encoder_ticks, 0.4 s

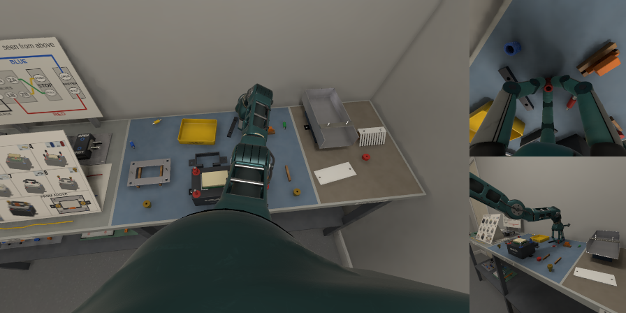R joints 18 47 43 24 -57 140, 658 -152 883, 0 0 -100, -97 -25 0, 13, tips 0 -14 153, 14 8 153, -13 7 153. Torso joints 718. Base. Camera 97 -11 1598, 51 -8 -86, -16 -99 0
2257,2587,2536,2325,1395,3640,13,0,-14,153,14,8,153,-13,7,153,718,0,0,2048

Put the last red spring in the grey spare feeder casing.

2258,2578,2628,2306,1319,3678,0,0,-10,150,7,4,149,-6,3,149,718,0,0,2048
